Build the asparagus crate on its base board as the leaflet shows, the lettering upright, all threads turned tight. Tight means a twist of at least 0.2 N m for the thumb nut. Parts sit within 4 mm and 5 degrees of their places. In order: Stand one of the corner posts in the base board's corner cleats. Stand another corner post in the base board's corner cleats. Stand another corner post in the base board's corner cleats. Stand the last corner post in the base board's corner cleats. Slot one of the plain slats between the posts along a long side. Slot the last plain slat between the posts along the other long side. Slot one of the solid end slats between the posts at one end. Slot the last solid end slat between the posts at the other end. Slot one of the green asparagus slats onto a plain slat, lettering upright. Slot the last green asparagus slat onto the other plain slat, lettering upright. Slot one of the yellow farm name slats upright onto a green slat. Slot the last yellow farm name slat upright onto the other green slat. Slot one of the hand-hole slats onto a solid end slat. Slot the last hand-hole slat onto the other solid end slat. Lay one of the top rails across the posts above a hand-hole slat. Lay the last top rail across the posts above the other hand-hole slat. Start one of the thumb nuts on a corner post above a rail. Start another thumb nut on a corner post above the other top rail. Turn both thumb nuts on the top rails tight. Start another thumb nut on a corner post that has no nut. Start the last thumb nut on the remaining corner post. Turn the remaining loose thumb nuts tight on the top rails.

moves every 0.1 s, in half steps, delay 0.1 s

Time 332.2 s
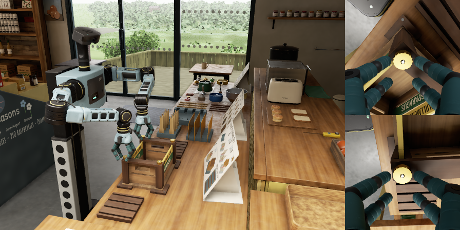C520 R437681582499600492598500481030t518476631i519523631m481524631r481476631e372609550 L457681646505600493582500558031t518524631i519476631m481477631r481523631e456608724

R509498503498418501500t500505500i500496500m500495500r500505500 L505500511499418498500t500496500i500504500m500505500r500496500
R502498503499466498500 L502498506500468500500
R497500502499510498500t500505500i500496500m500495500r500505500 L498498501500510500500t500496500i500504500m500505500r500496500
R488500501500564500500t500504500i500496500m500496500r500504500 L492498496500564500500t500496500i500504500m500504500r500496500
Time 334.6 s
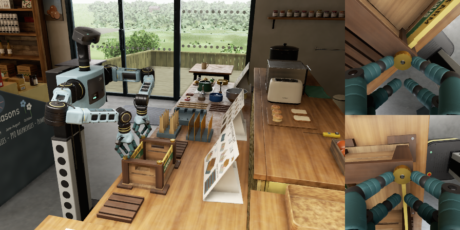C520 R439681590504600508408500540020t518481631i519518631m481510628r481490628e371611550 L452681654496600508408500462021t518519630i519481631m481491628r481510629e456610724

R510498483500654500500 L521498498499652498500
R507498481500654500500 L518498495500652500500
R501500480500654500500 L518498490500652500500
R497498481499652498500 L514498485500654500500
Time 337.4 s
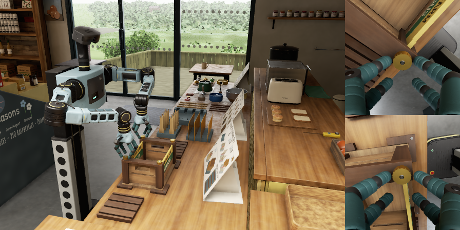C520 R439681590503600508404500527030t519477631i519523631m481523631r481478631e371611550 L452682653495600507414500449030t518523631i519477631m481477631r481523631e456610724

R476498497500348500500 L488498482500348500500
R478498493500348500500 L492498481500348500500
R482498488500348500500 L498500482500348500500
R484498484498348501500 L502500482500348500500
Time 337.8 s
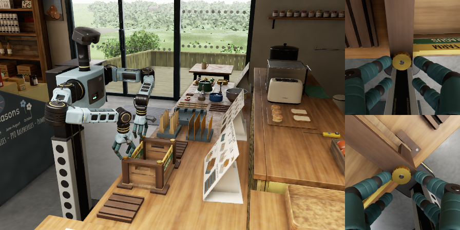C520 R435681590496600507417500445030t519477631i519523631m481523631r481477631e371610550 L450681650491600502482500402030t518523631i519477631m481477631r481523631e456610724

R489498481498346501500 L507500481500348500500
R494498480498346501500e507494500 L510498483500348500500
R499498481500348500500e507490500 L513498487500348500500
R502498482500348500500 L516498492500348500500
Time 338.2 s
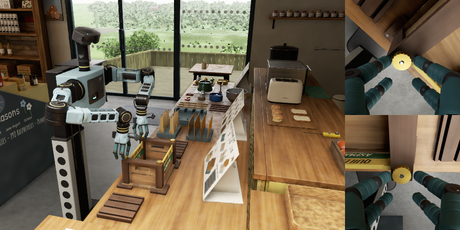C520 R433681587491600501488500401030t519477631i519523631m481523631r481477631e372611550 L451682646493600495563500422030t518523631i519477631m481477631r481523631e456611724

R508498483500348500500 L518498495500348500500
R510498483500348500500 L519498499500348500500
R515498487500348500500 L519500504500348500500e501488497
R518500490500348500500 L520500508500348500500
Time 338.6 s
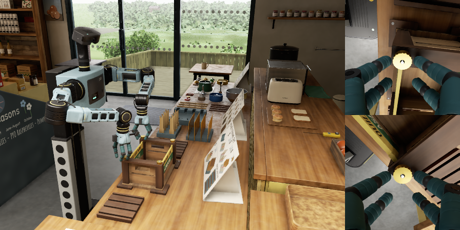C520 R434681583494600494567500426030t519477631i519523631m481523631r481477631e372610550 L454681645499600492600500496030t518523631i519477631m481477631r481523631e456610724

R519500497497348499500 L519500514499348498500
R520498501497352499500 L516498516499354498500
R517498503499380498500 L510498515499382498500
R511498505500418500500t500504500i500495500m500495500r500505500 L506498513500420500500t500494500i500505500m500504501r500496501
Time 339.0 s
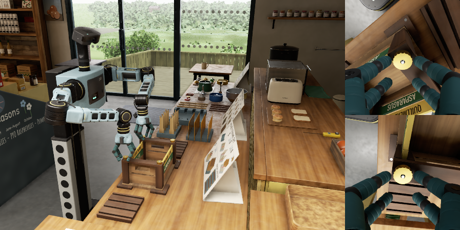C520 R438681582500600491600500502030t519477631i519523631m481523631r481477631e372610550 L457682646506600494569500573030t518523631i519477631m481477631r481523631e456608724

R502498503500468500500 L502500506500466500500
R497498502500512500500t500504500i500495500m500495500r500505500 L497500499500510500500i500505500m500505500r500495500
R488498501500564500500t500504500i500499500m500496500r500504500e504496499 L491500494500564500500t500498499i500502499m500502499r500498499
R481498501500606500500t500502499i500495498m500496498r500504498e506494501 L488498489500606500500t500495498i500506498m500506498r500494498
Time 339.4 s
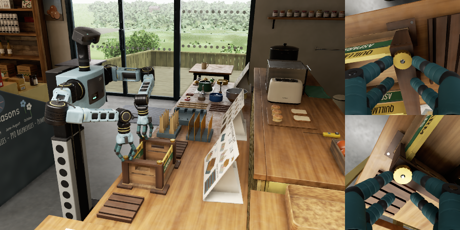C520 R439681582503600492595500532023t519480631i519520631m481519631r481481631e372610550 L458682647508600496544500590023t518519632i519480631m481480632r481519631e456608724

R478498503500634500500t500504498i500491497m500493497r500507497 L482498488500636500500t500494497i500508497m500507497r500493497
R477500506500648500500 L481498489498646501500t500493498m500507498r500493498
R478500510500652500500t500504499i500490497m500494498r500506498 L477498494498652501500
R478498515500652500500 L476498500498652501500i500508498
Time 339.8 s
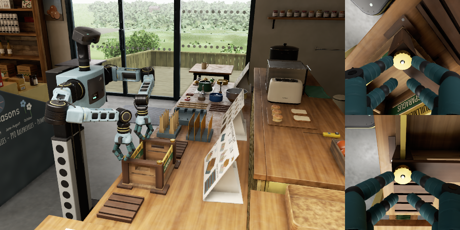C520 R436681582497600492594500467021t519482630i519519631m481513629r481487629e372610550 L456682645504600493590500544021t519518631i519481631m481486629r481513629e456609724

R482498520500652500500t500505499m500498500r500502500 L476498504499652498500
R486498522500652500500e504498499 L477498508499652498500
R491500523500652500500 L477498513499652498500
R497498524500652500500 L481498518500654500500
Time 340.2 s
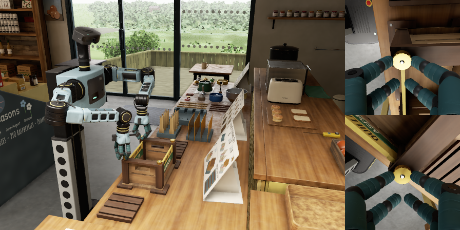C520 R433681585492600497537500407020t519482630i519519631m481510628r481490628e372610550 L452682645496600492592500461021t519518631i519480631m481488629r481511629e456610724

R501498523500652500500 L485498520500654500500
R506498523500654500500 L489498522500652500500
R509500520500654500500 L494498523500652500500
R512500518500654500500 L498500526500652500500
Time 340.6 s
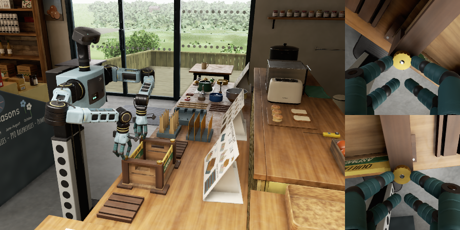C520 R434681588493600504454500411020t519481630i519518631m481510628r481490628e372610550 L450682648492600498530500405021t519518631i519481631m481489629r481511629e456611724

R516498513500652500500e506498501 L504500524500654500500
R518498509502652499500e503494501 L508500523500652500500
R521498505502652499500i500493498 L513498520500652500500
R520498501500654500500 L517498518500652500500e500488500
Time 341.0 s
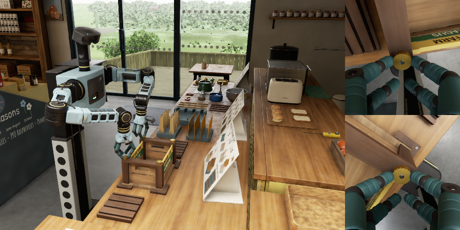C520 R436681591498600508403500477020t518481631i519518631m481510628r481490628e372611550 L450682652493600505448500415021t519518631i519481631m481489629r481511629e456611724

R519500497500654500500 L519498514500654500500e501486494
R518500490500654500500 L520500508500654500500
R515500487500652500500 L521500503500652500500
R510498483502652499500 L521498498500652500500
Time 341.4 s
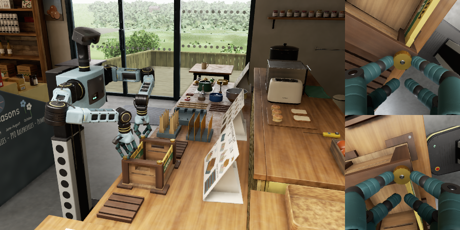C520 R440681590505600507419500559020t518481630i519518631m481510628r481490628e372611550 L453682654498600509401500484021t519518631i519481631m481489629r481511629e456609724

R507498481500652500500 L520498494500652500500
R503498479500654500500e503500501 L519498489500652500500
R498500479500654500500e502496499 L514500485500652500500
R494500480499648498500 L510500483500646500500
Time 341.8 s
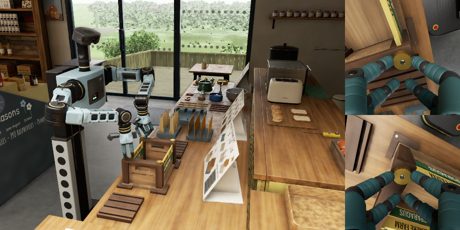C520 R442681587508600501492500600020t518481630i519518631m481510628r481490628e371611550 L457682653505600507423500564021t519518631i519481631m481489629r481511629e456608723

R493498486499618498500 L507500486499618498500
R493498490500582500500 L502498489499584498500
R495498496500546500500 L501498494500548500500
L499498498500522500500
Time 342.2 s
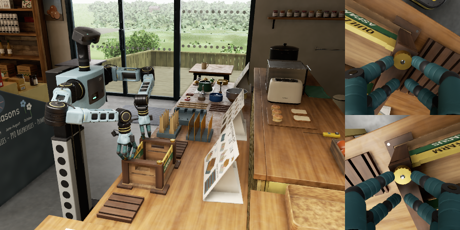C520 R441681584507600495559500581021t518482630i519519631m481510628r481490628e372611550 L458682650509600502483500599021t519519631i519481631m481489629r481511629e456608723

hold
hold
hold
R499500503500486500500t500503499i500493498 L499500503500486500500t500495499i500506498
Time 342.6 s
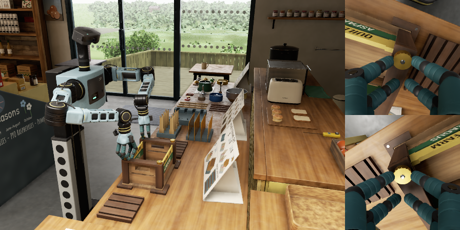C520 R441681583507600494566500575021t518482630i519519631m481510628r481490628e372611550 L459682650509600501493500600021t519519631i519481631m481489629r481511629e456608723

R502500506500468500500t500501500i500498500 L497500507500466500500t500498499i500502499
R503498512500428500500t500499500i500501500m500501500r500499500 L496498512500428500500t500501500i500499500m500499500r500501500
R504498517500392500500t500497500i500503500m500503500r500497500 L492498517500392500500t500503500i500496500m500497500r500503500
R503498522500364500500t500496500i500504500m500505501r500495501 L488498518500364500500t500505500i500495500m500494500r500506500
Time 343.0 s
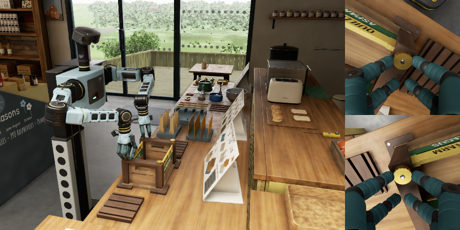C520 R442681584508600496546500589023t518481631i519520631m481510628r481490629e372611550 L458682651508600503470500595023t519520631i519480631m481488629r481511629e456608723

R500498524499354498500m500504500r500496500e502494499 L483500518500352500500
R495500525499348498500t500499500m500507501r500493501 L480500516500348500500t500502500i500498500m500495501r500505501
R491498523499348498500t500499500m500508501r500492501 L477498513500348500500m500495502r500506502
R486498522500348500500m500508502r500492502 L477498508500348500500m500495502r500506502e501502502
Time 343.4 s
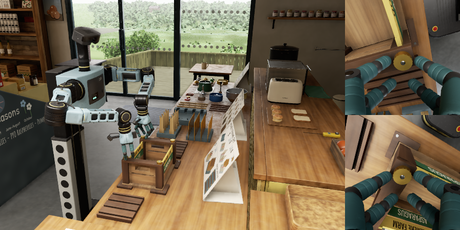C520 R442681588508600503467500594029t518477631i519523631m481516629r481484629e371611550 L456682653503600508410500543032t519524631i519476631m481483629r481517629e456609723

R483498518500348500500 L476498504500348500500m500495502
R480498513500348500500r500496501e506496501 L477500499500348500500r500503501
R478498510500348500500m500502501 L478498493500348500500r500502501
R477498506500348500500 L481500489500348500500
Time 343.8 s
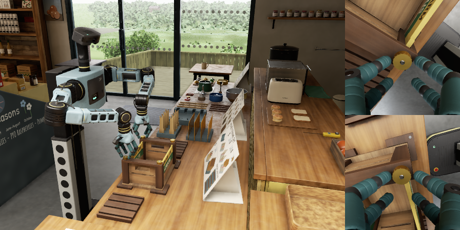C520 R439681590503600508407500537030t518477631i519524631m481522631r481478631e371611550 L452682653496600508408500460032t519524631i519476631m481478631r481522631e456610724

R477500501500346500500 L484500487500348500500m500499500r500501500
R478500496500346500500 L489500483500348500500
R478498493500348500500 L492498481500348500500
R481498489500348500500 L497498481500346500500
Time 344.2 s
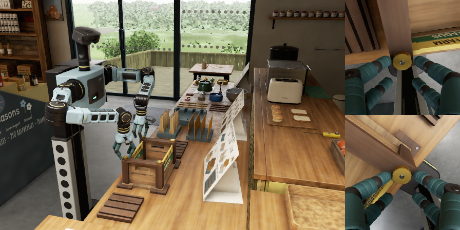C520 R435681590496600508411500454030t518477631i519524631m481523631r481477631e372611550 L450682651492600502470500404032t519524631i519476631m481477631r481523631e456610724

R484498484500348500500e504496499 L501498480500346500500
R489498481500348500500e506494501 L507498481500348500500
R494498480499348498500e506492501 L510498483498348501500
R498498479499348498500 L513498487498348501500
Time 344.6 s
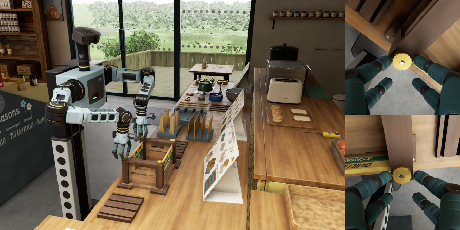C520 R433681587492600502477500403030t518477631i519524631m481523631r481477631e372610550 L450682647493600496553500415032t519524631i519476631m481477631r481523631e456611724

R502500482498348501500 L516500492498348501500
R508498483498348501500 L518500495500348500500
R512498485498346501500 L521500498500348500500
R515498487500346500500 L521498503500348500500e500490493
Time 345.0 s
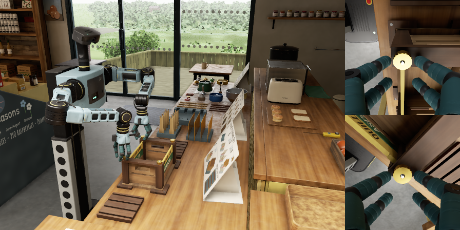C520 R434681584493600495558500419030t518477631i519524631m481523631r481477631e372610550 L453682645499600491599500485032t519524631i519476631m481477631r481523631e456610725

R518498490500348500500e502496499 L520498508500348500500
R519498497500348500500e503494501 L519498514500348500500
R520498501499354498500e503494501 L514500517500352500500
R517498503499382498500 L510498515500380500500
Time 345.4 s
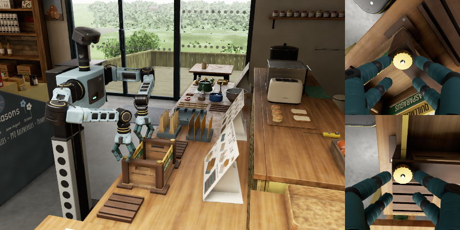C520 R437681582499600492600500491030t518477631i519524631m481523631r481477631e372610550 L457682646505600494576500565032t519524631i519476631m481477631r481523631e456609724

R509498503499418498500t500504501i500494500m500494500r500504501 L506500513500418500500t500494500i500505500m500506500r500495500
R502498503500466500500 L502498506500468500500
R497498502498510501500t500504500i500494500m500494500r500505500 L498500501500512500500t500494500i500505500
R488500501500564500500t500501499i500497499m500498499r500502499 L491498494500564500500t500498499i500502499m500502499r500499499
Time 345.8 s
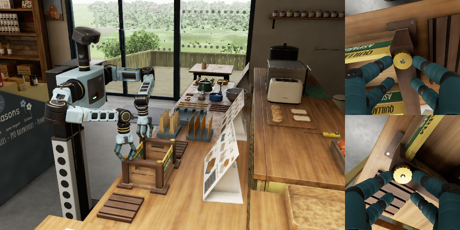C520 R439681582503600492594499534024t518480631i519520632m481519631r481479632e372609550 L458682647508600497542500591024t519520632i519480631m481481631r481520631e456608724

R481500501500608500500t500504498i500493497m500494497r500506497 L488500489500606500500t500495498i500506498m500506498r500495498
R478500503500636500500t500505498i500491496m500493497r500507497 L482498488498634501500t500495498i500508497m500507497r500494498
R476498507500648500500i500491497r500507498 L479498490497646499500t500494498i500509497r500493498
R479498512500650500500e504498499 L477498494497650499500i500508498m500504499
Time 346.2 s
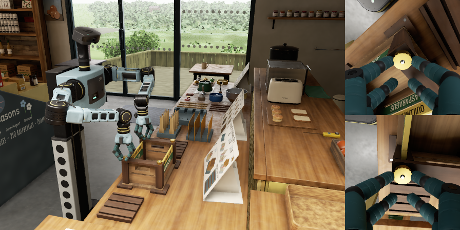C520 R437681582498600492597500477021t518482630i519519631m481513629r481485629e372610550 L456682646504600493585500553021t519519631i519481631m481487629r481515629e456609724

R480498516500652500500r500502500e504496499 L476498500499652498500
R483498518500652500500 L476498504499654498500
R486498522500652500500 L477500508500654500500
R491498523500652500500 L480500513500652500500
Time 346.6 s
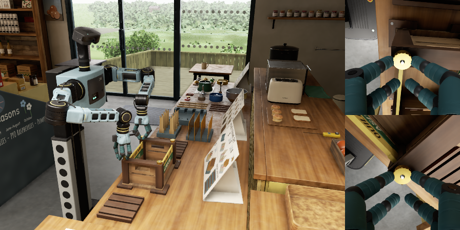C520 R434681584493600496546500411021t518481630i519519631m481511628r481488629e372610550 L453682645497600492596500471021t519518631i519481631m481489629r481512628e456610724

R495498525500652500500 L482498517500652500500
R501498523500654500500 L485498520500652500500
R506498523500654500500e502496499 L489498522500654500500
R512498521500654500500 L494500523500654500500
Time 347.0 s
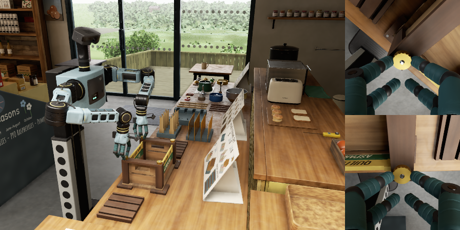C520 R433681588492600503463500407021t518481630i519518631m481511628r481488629e372611550 L450682647492600497541500409021t519518631i519481631m481489629r481511628e456611724

R514498517500652500500 L500500524498652501500
R516498513502652499500 L504500524498652501500
R518498509502652499500 L508498523498652501500
R521498505500652500500 L513498520499654498500
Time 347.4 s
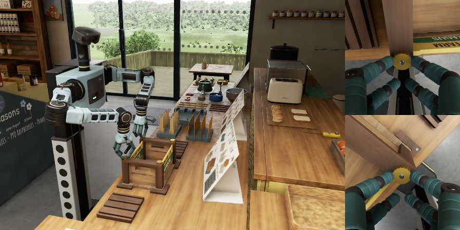C520 R436681590497600508406500467021t518481630i519518631m481511628r481488629e372610550 L450682651492600504458500409021t519518631i519481631m481489629r481511628e456611724

R522498500500652500500 L516498516499654498500e500488493
R521500495500654500500e502498499 L518500512499652498500
R518498490500654500500e500498500 L520500508500652500500
R514498485500654500500e503496501 L521498503500652500500
